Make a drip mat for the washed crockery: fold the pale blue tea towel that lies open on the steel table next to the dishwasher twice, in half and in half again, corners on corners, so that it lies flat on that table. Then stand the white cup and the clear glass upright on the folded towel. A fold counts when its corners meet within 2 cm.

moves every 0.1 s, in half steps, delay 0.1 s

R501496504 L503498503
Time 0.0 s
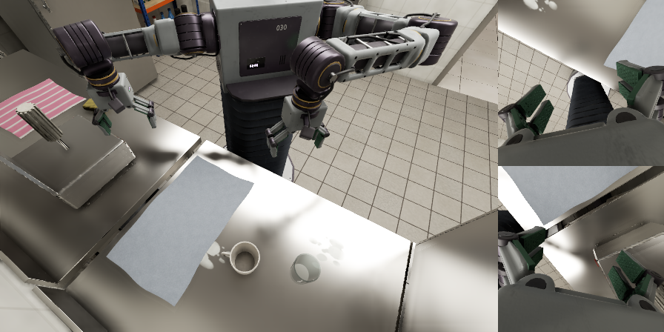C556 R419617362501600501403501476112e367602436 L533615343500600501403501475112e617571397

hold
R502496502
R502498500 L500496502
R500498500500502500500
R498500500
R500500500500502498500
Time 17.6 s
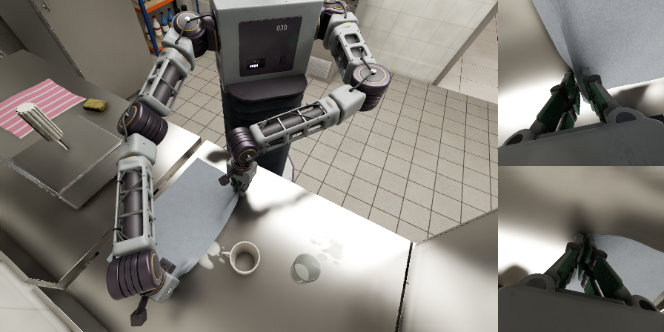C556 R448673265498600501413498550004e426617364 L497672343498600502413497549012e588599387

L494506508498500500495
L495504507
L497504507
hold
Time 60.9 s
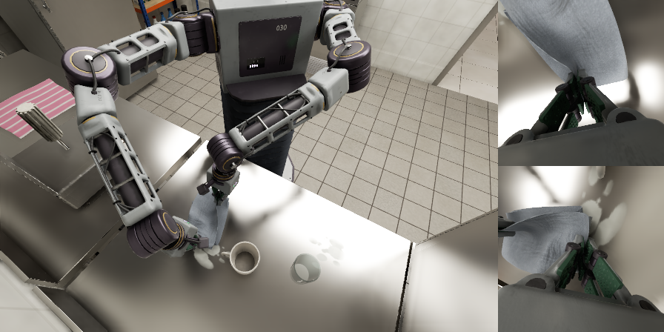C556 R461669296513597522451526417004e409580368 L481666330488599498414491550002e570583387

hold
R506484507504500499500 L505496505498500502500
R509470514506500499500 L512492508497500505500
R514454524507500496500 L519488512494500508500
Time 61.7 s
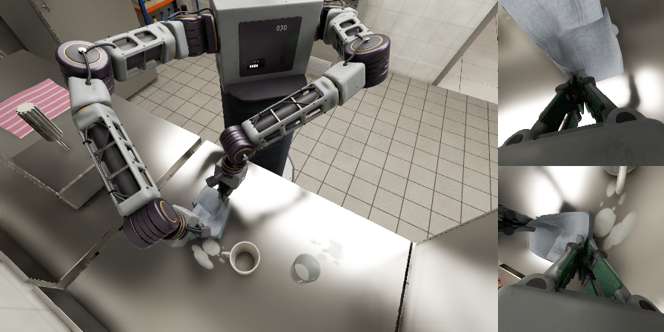C556 R465657302516594529452533419004e406577371 L485664333480598492415487551002e581579387

R528430549515500493500e497480507 L523484530490504521500
R528426553515500493500e494486508 L522482532489504525500
R528426553515500493500e494488508 L522480532489504525500
R529430555513500493500e494486508 L520480532489506523500
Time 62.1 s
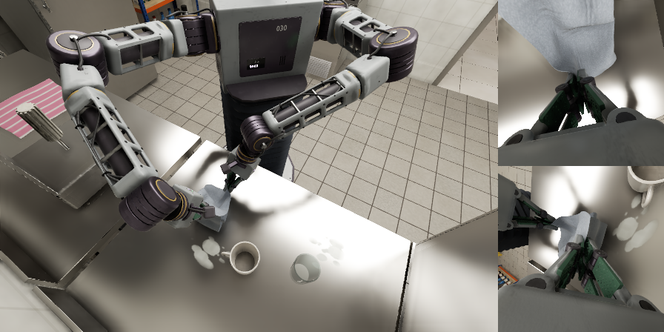C556 R470643312522590538454543423004e403573374 L490661339464592485419478555002e597576389

R532434558513500493500e494488508 L520480532488506521500
R534440560511500495500e495488507 L522474534490506521500
R535442564509498496500e494488510 L522472534490508521500
R537442565507498496500 L522472534490508521500
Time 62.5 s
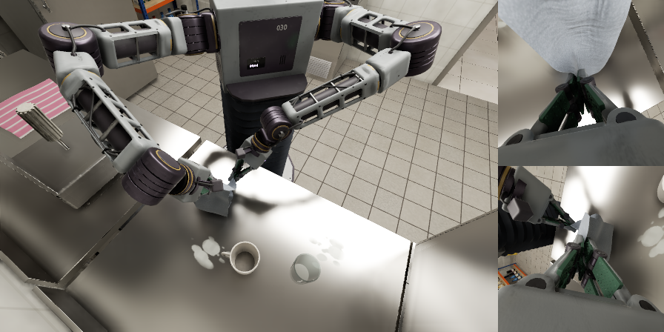C556 R477629323526585545456552427004e400570377 L494657345449584479426470560002e611574394

R537444563507500496500 L520474534490506519500
R534454562507500496500 L523478538489506517500
R532464560 L523482540491506514500
R532474558e495490507 L524486544494504510500
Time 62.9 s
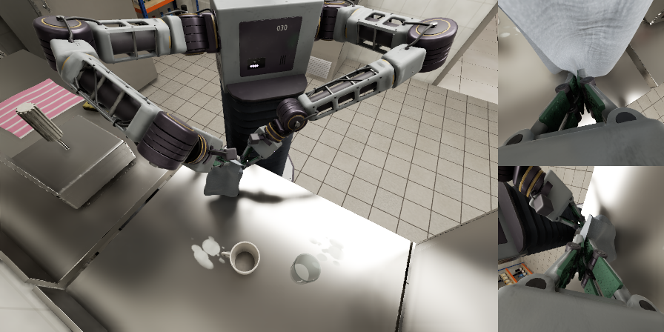C556 R485618337527583549458556429004e398568380 L499652353437574475433465566002e624575400

R531480557e497488507 L525490548495502507500
R528488551 L525492546495502507500
R524492544 L521494540497502505500e528500522
R522494536 L518496533e518496516
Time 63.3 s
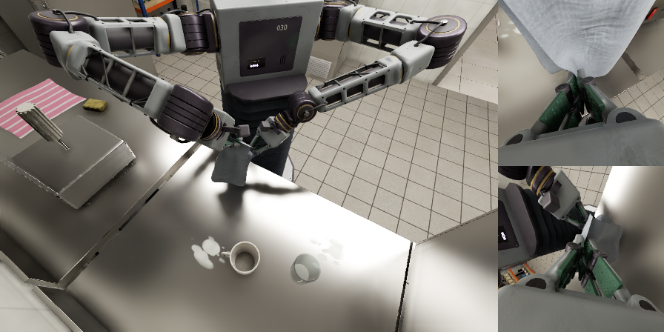C556 R491614348528582550458557430004e396566382 L504650362432568473437464569002e633577406

R517496531 L514498527
R514496524 L514498524
R510496518 L510498518
hold
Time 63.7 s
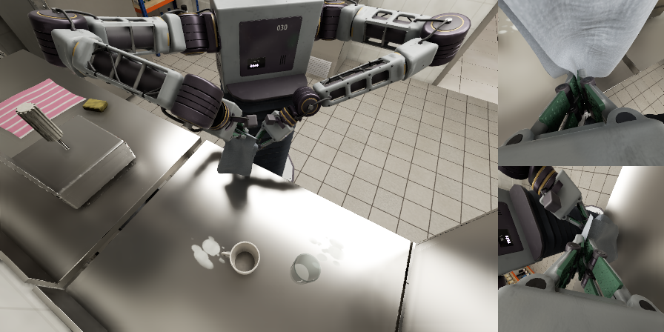C556 R495614355528582550458557430004e395566383 L507649367431568473438464569002e637576410

hold
R500498502
R501498504
L501498504
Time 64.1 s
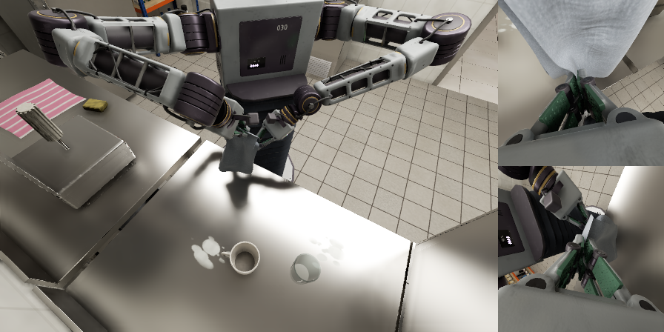C556 R496614356528582550458557430004e395566383 L508650368431568473438464569002e638577410

hold
hold
hold
hold
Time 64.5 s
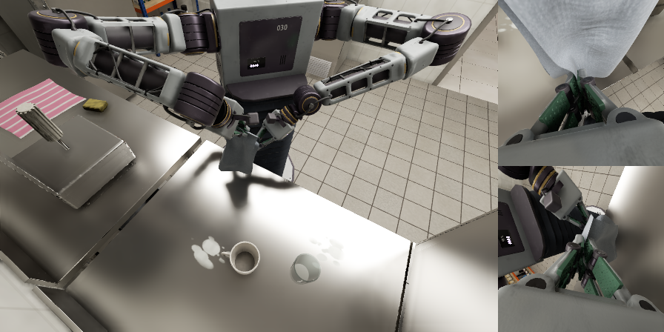C556 R496614356528582550458557430004e395566383 L508650368431568473438464569002e638577410

hold
hold
hold
hold
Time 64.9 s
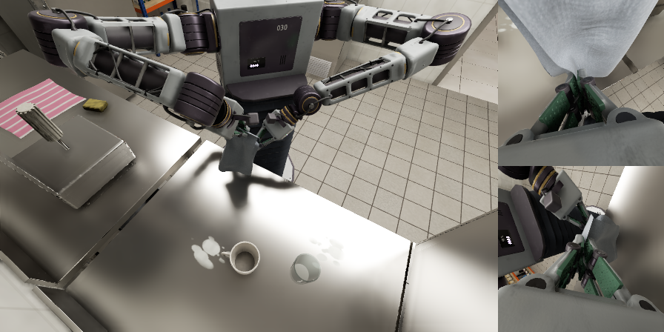C556 R496614356528582550458557430004e395566383 L508650368431568473438464569002e638577410

hold
hold
hold
hold
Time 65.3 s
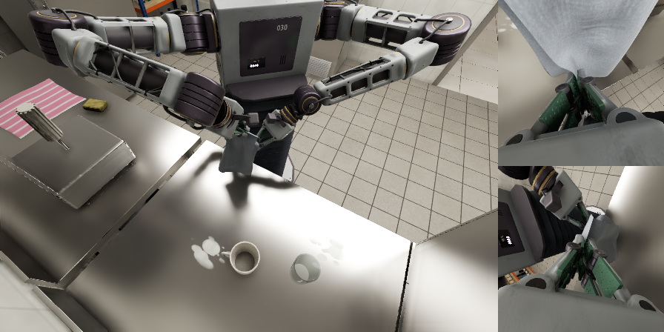C556 R496614356528582550458557430004e395566383 L508650368431568473438464569002e638577410

hold
hold
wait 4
L504498501500502502500
R503498503498500500500 L507500496501504504500
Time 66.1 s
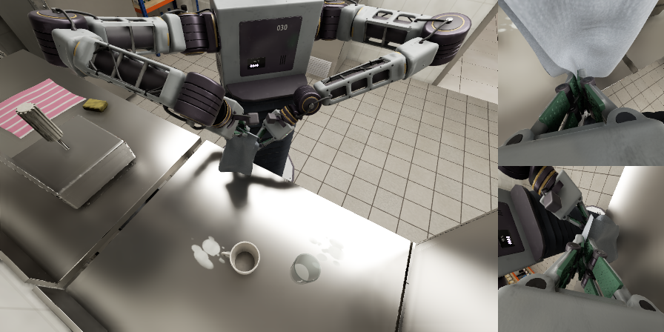C556 R496614356528582550458557430004e395566383 L508650368431568474438464570002e638577410

R503500503494500501500 L513502493503506505500
R503500503493500504500 L514500491503508505500
R501498504493502504500 L515500486504508507500
R501498506493500504500 L513500487504506507500e510520506
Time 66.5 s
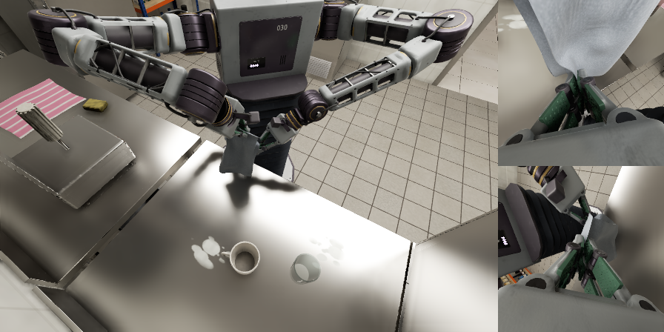C556 R496614356527584547457554428004e395565383 L510650366428565478443460572002e639575412

R501500504495500503500 L512500491503506505500e514528507
R503500503497500503500 L509498496501504506500e516532509
L504498499501502504500e509524504
hold
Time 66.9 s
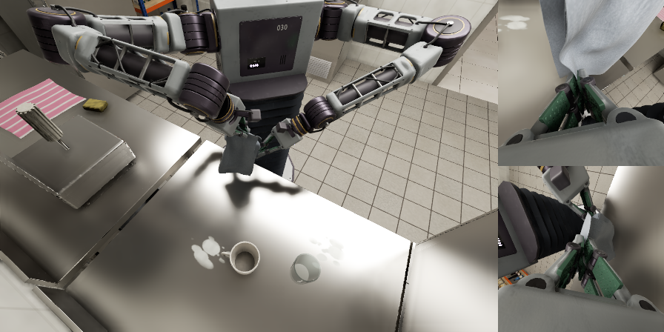C556 R496615356525586544456550426004e395565383 L513651364424562482447456572002e642579414

hold
hold
hold
hold
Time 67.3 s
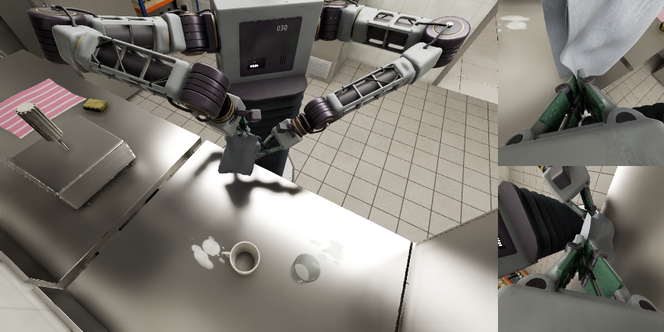C556 R496615356525586544456550426004e395565383 L512651364424563483447456573002e642580414

hold
R503498503
hold
hold
hold
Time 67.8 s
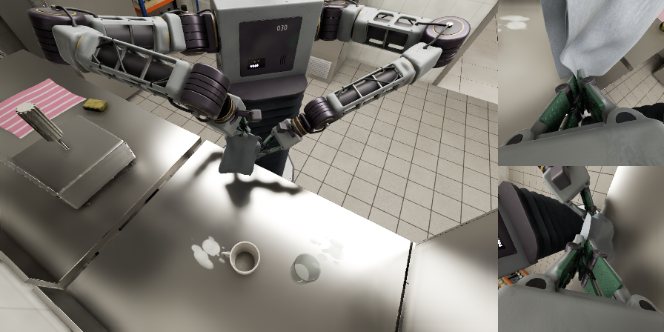C556 R496615356525586544456550426004e395565383 L512651364424563483447456573002e642580414

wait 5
R501496504498500500500
R501496506495500503500 L497498505
R501496506487500507500 L494498508498500500500
R504494509480500511500 L490498510496500501500
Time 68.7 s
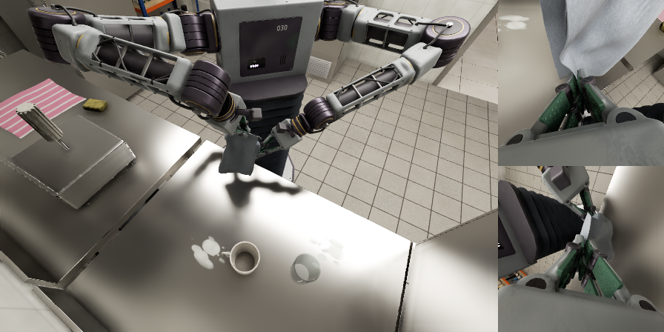C556 R496615357523588541455548425004e395564383 L512651364424562483447456573002e642580413

R507492511474500514500e509470504 L486498511496500501500
R507494513473500514500 L486498511496500501500
R507494513471500515500 L490500510497500503500
R505496513471500517500 L494502508495500503500
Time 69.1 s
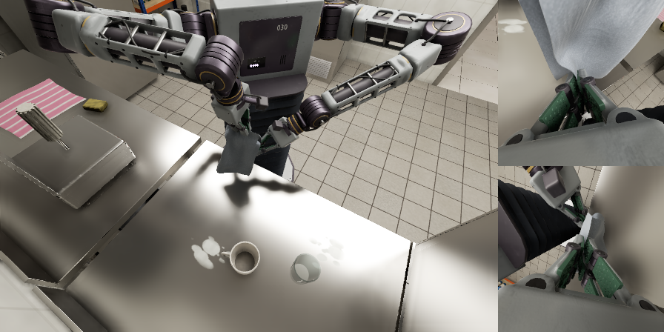C556 R497614358514596524451528417004e396559385 L509651365423561481447458574002e639577412

R507496513473500516500 L497502507
R507496511478500513500 L499502506497502503500
R504496507485500507500
R503496505493500504500 L501500504498500500500
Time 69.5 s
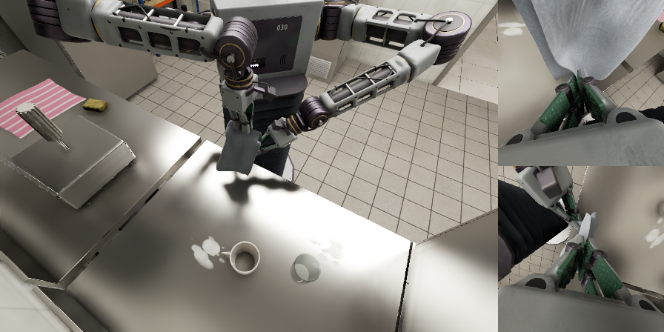C556 R498614361504600506449507414004e399554385 L509652366422559480449458575002e639576411

R501496504
hold
hold
R500498502
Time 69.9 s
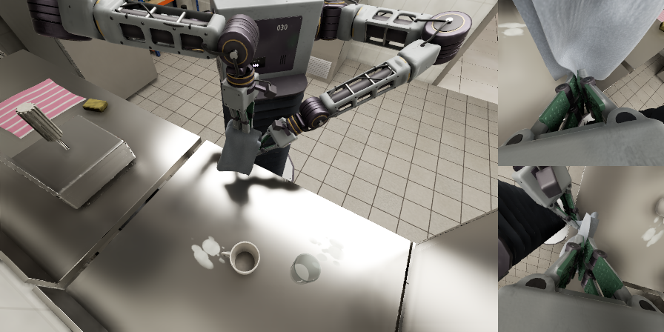C556 R498614361503600504449505414004e400553385 L509652366422559479449459575002e639576411

hold
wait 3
L500496502498502502500
L503496497499504506500e512528506
L508498492498506509500
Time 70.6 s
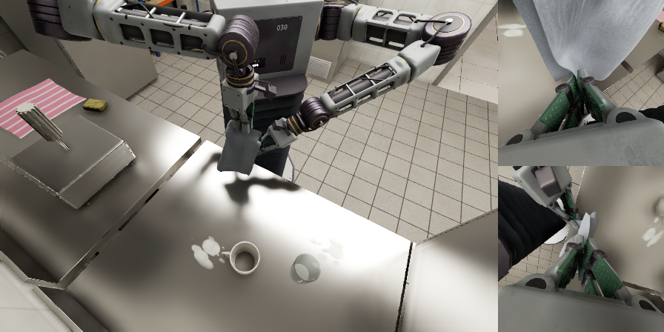C556 R498614361503600504449505414004e400553385 L509652366421558480450459576002e639577412

L512498489496508511500
L514498489496510511500
L514498489499510513500
L513498487499510513500
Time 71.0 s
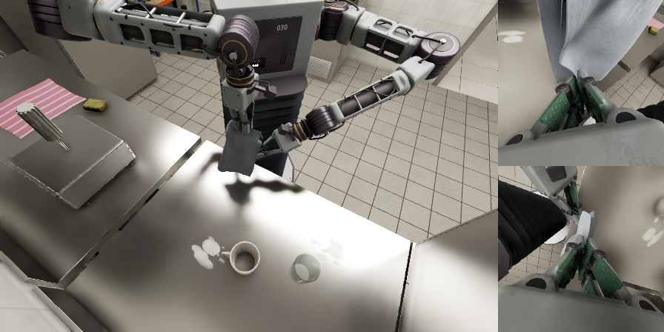C556 R498614361503600504449505414004e400553385 L511652363416552484458456580002e645592416

L513498487497510513500
L513498487496510511500
L513498487496510511500
L514498489497510513500
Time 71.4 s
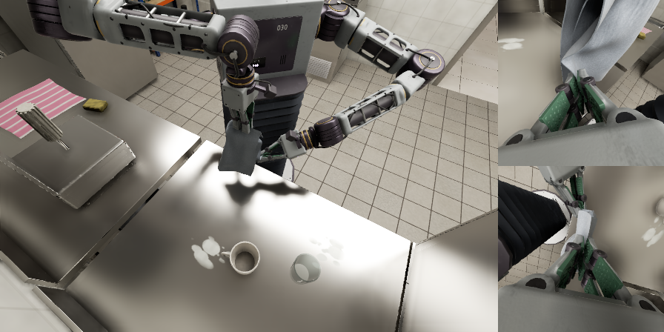C556 R498614361503600504449505414004e400553385 L514652360411545490468454583002e647607421

L514498489497508513500
L510498490498506511500
L507498494499506506500
hold
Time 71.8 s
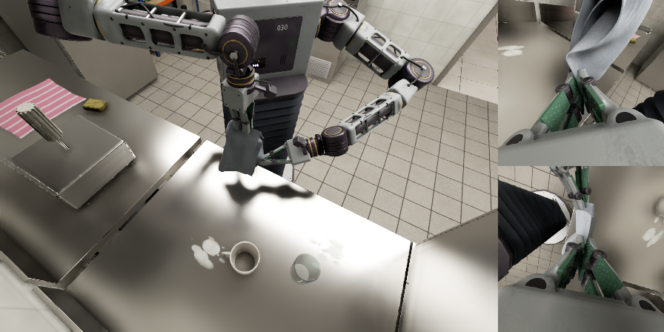C556 R498614361503600504449505414004e400553385 L517652357407537495477453585002e647616424

L502496500498500500500
hold
hold
hold
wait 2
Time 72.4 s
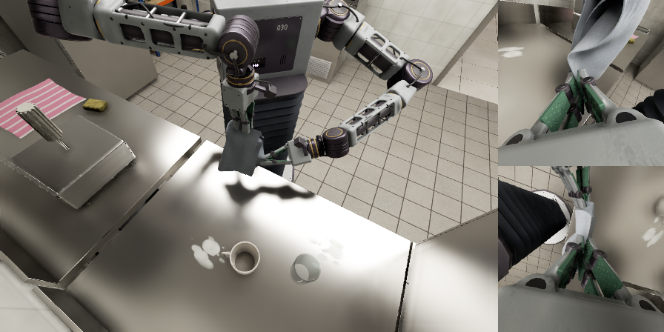C556 R498614361503600504449505414004e400553385 L517652357407536495478454586002e647618424

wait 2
R497504495 L495502497503496493500
R490512484 L490510492507490486500e494460473
R484518475e498506498 L483514487509486477500e487438460
R480522468 L482518484510482473500e482432455
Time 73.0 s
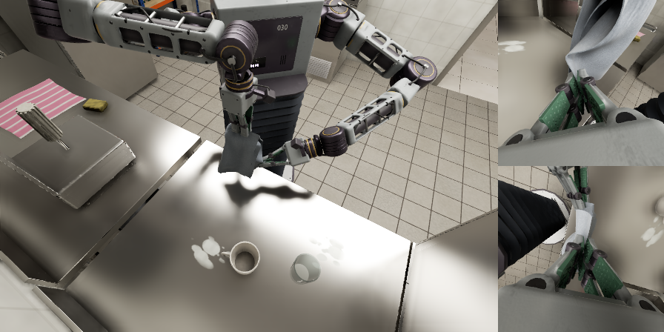C556 R497616358503600505449505414004e399554385 L516654355410543492470452583002e646614422

R480522466 L482518484510480471500e472430451
R478524464 L482518484512480471500e464426449
R477520460 L484510483512484473500e458430452
R473516455 L486504483513488475500e454436453
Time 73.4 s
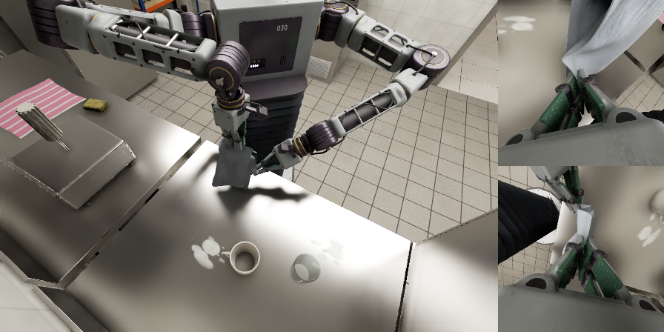C556 R492622350503600505449506414004e398557385 L512659351422561485450454574002e641599412

R473514453 L488502482513490477500e450444458
R471518451 L488504482513490477500
R472514449 L487498480512490479500
R472518451e502504491 L486498483512492479500
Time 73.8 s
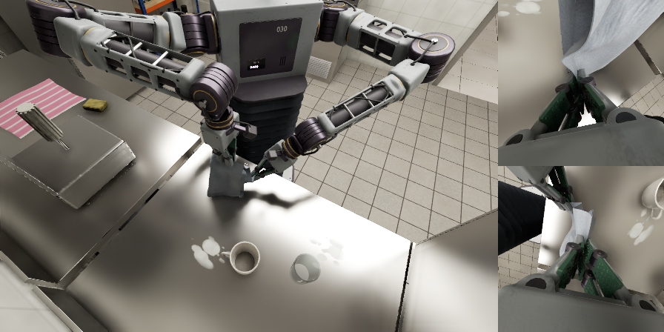C556 R486626339503600505449506414004e396561385 L509660346435575486437458565002e630586403

R473526453500500500500 L485504481510494479500
R473528453 L485504479508494480500
R473532453500500500500 L485506481510494479500
R475532452500500500500 L485504481508494480500
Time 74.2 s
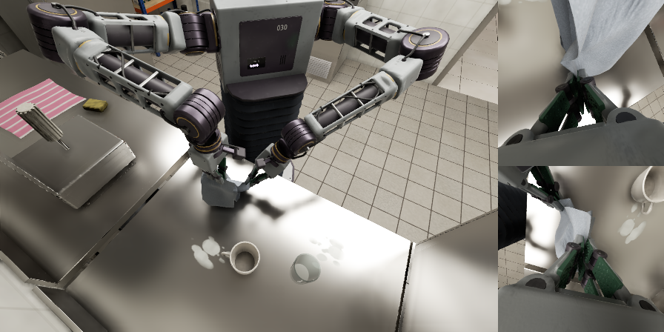C556 R479633328503600506449506414004e396563383 L506661342448585490428463559002e619580396

R476536456502500500500 L485504479506496480500
R477540460503500497500 L487506478506496480500
R479542462e513514483 L487506480504496483500
R479544464502500498500e516512482 L486508483504496483500
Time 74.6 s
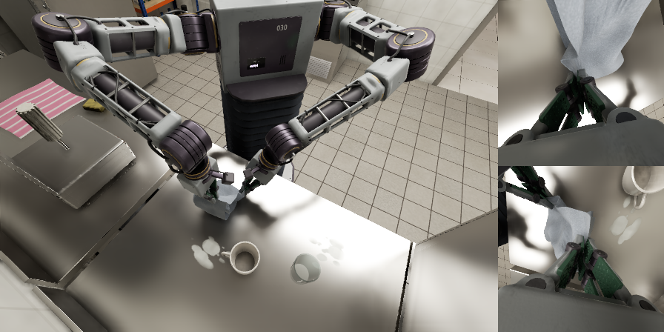C556 R474642318505600508449509414004e397567381 L502663336462592494421471554002e607577392

R479542464503500497500 L487508480504496483500
R479544464503500497500e516528478 L487508480504496483500
R482542467503500497500e513540477 L487504480503498485500
R483544471504500499500e516534478 L488502482503498487500
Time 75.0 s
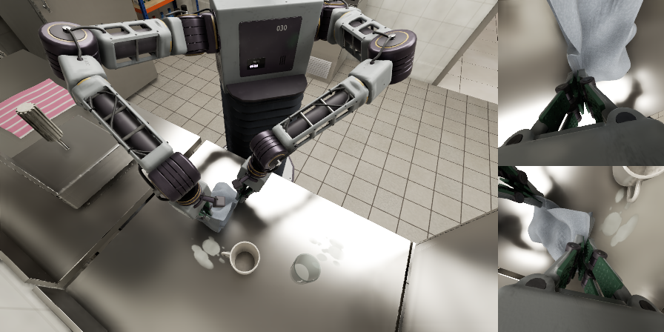C556 R469652309506599511450513414004e400571377 L499665331474596496417480551002e595578388

R484544473503500497500 L490502484504498489500
R486540473503500497500 L490500484504500491500
R486536473 L490500482502500491500
R486530473502500498500 L487498480
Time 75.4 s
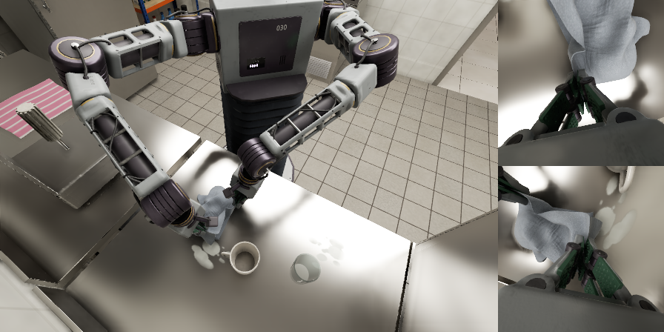C556 R465662302508599515450517415004e402577373 L496666327482598500415484551002e585579387

R486522476503500497500 L487498480
R487516478 L487498480
R490512482502500500500 L490498482
R493510487 L493498489
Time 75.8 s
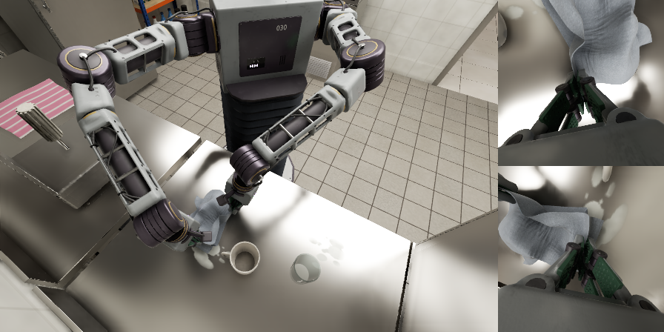C556 R462667297509598517450520415004e406581370 L493666322483599500415486550002e578582386

R497504495 L499496496
L500496500
L500496502
hold
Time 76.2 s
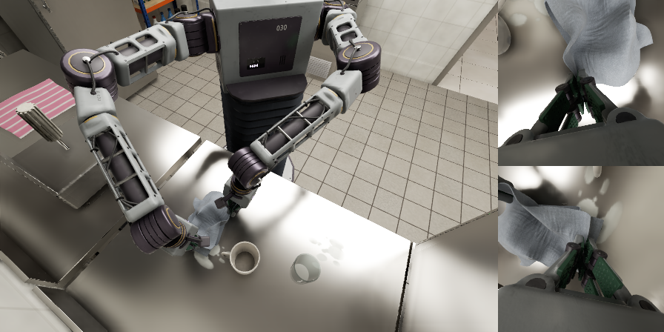C556 R461669295510598518450520416004e407582369 L493667321483599499415486550002e576583386

hold
hold
L502496502
L504496501
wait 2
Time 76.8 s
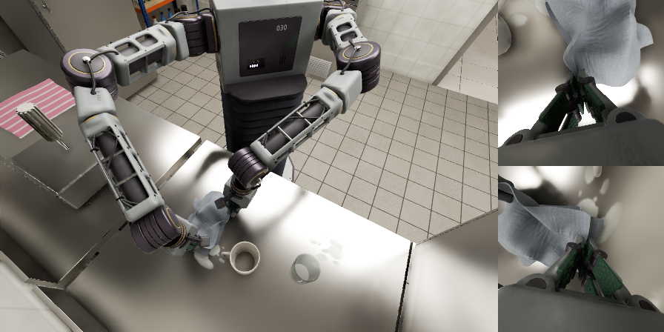C556 R461669295510598518450520416004e407582369 L493667320483599499415486550002e576584386

hold
R498496498500500500525
R496494493496500501540
R493494489493500504540
R491492488489500505540
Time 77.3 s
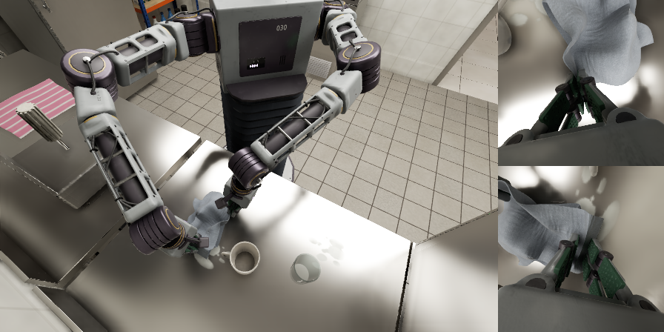C556 R460668294509598516450518415028e407582369 L493667320483599499415486550002e576584386

R489490488489500507526e506488499
R490484490487500507500
R490468494489500507500
R490452502491500506500
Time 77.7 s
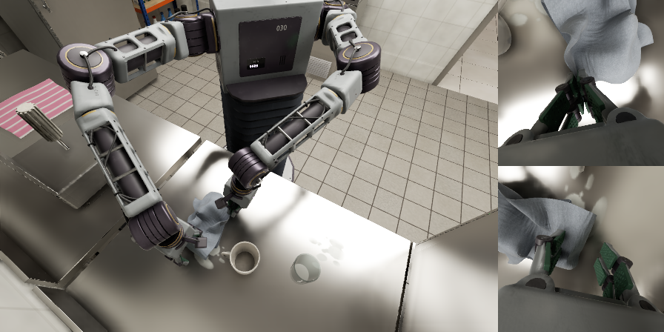C556 R458666291505600508450509414064e407579370 L493667320483599499415486550002e576584386

R489440507491500506500
R488434511493500504500
R487432515495500503500
R483432522497500503500e480480521
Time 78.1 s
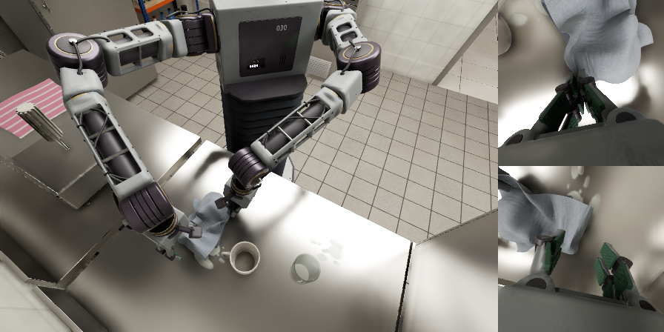C556 R455654292502600502449502414064e402575374 L493666320483599499415486550002e576584386

R476432532e474480529
R470432540e467488534 Le487500499
R470440540e472492529
R477450534 L501494504500500498500
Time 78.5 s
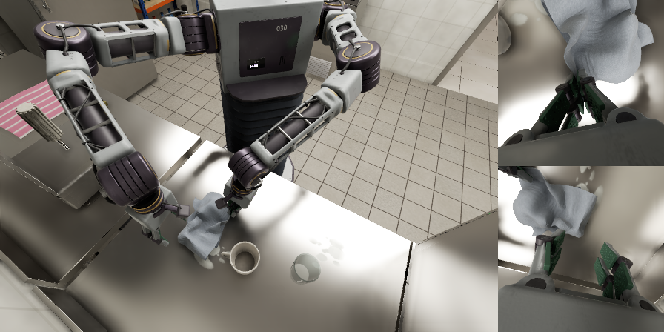C556 R450640298501600500449501414064e395572381 L493666320483599499415486550002e575583386

R488472521500500502500
L502498502
R502496502
hold
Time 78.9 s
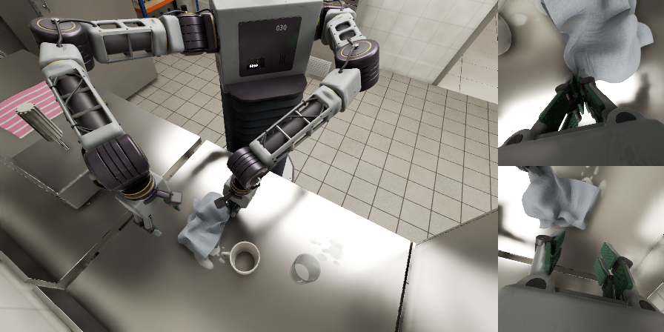C556 R447636301500600500449500414064e391571385 L493666320484599500415486550002e575583386

hold
hold
hold
R501494504
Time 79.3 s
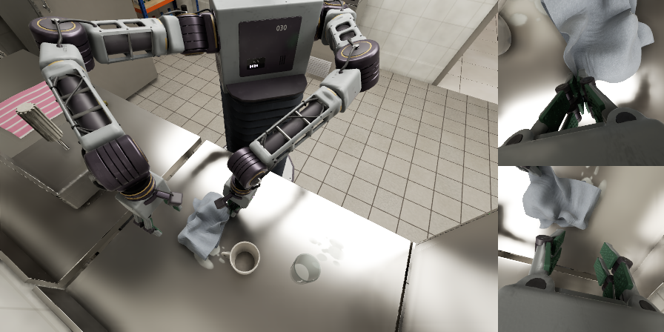C556 R447636301500600501449501414064e391571385 L493666320484599500415486550002e575583386

hold
hold
hold
R503496503500508498500 L503490503500496500500
R503494505501516496500 L503482503502492502500
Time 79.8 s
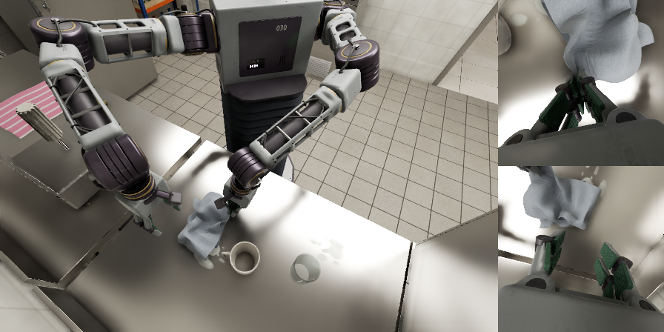C556 R447635301500600501449501414064e391571385 L493666320484599500415486550002e575583386

R504490507500524492500 L501474504502488502500
R504488507500532490500 L501468504502486500500
R504488509500534490500 L501466504504486499500
R506490509500536490497 L501466504504484501500
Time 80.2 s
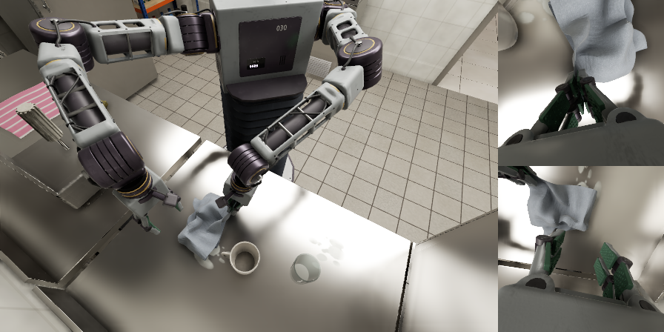C556 R448634302506600500435504424064e389572387 L493662321483599500411485543002e576580387

R506490509500536490497e494500508 L503466503504484501500
R506488509500534490500 L502466502502484500500
R506488509500534490500 L502466502502484500500
R504488507502534489500 L501468506504486501500
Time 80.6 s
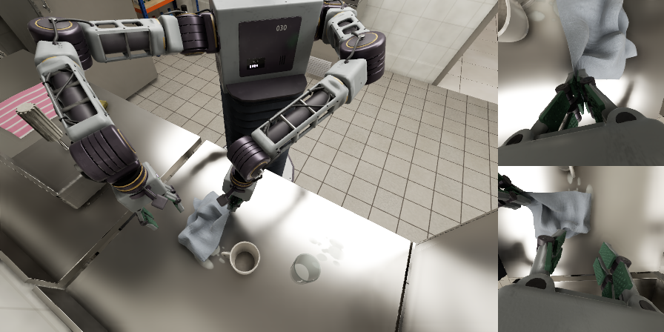C556 R449633303513599498418509444061e386573390 L493655320483599500407484532002e576577387

R504488507502534489500 L501466504504486501500e490488502
R506488507500534490500 L502466502504484499500
R506490509500536490500 L503466503504484499500
R506490509500534490500 L503466505502484502500
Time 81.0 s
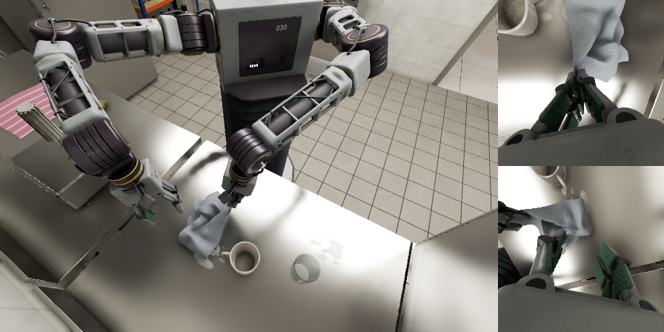C556 R449631304520598494407517467061e384574393 L493649321483599501404483521002e576573388

R506488509502534489500 L503464503502482502500
R507486511505534487500 L505462503503480503500
R507486513507532484500 L507460503501480504500
R507484513509530484497 L508456500499478506500e512476508
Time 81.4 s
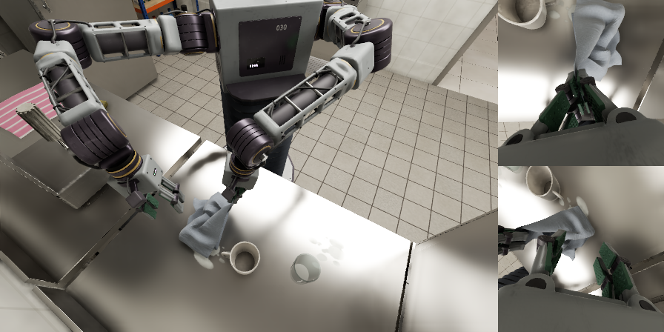C556 R451629306526596490403525492061e381577397 L493642321482598501402482507002e577570388

R507484515509530484500 L507456503497476507500
R507484515508530482500e491504514 L509456502497476507500
R509484514508530482500 L509456502499478506500
R509484512509530484500 L510456500499478504500
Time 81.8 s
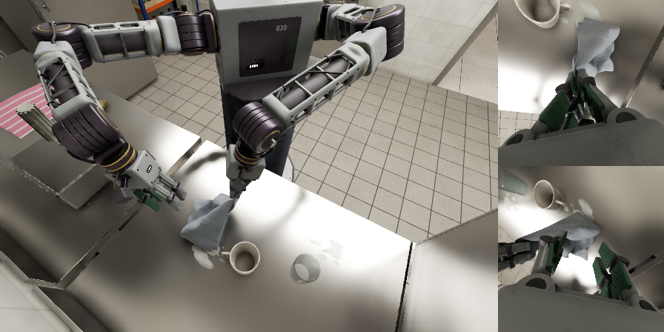C556 R452627308535593489409537516058e378579400 L494633321477597496403477491002e582564390

R509484512509530484500 L508456500499476504500
R507484513508530482500 L507456503499476506500
R507484513508530482500 L509456502497476507500
R507484515508530482500 L509456502497476507500e507474511
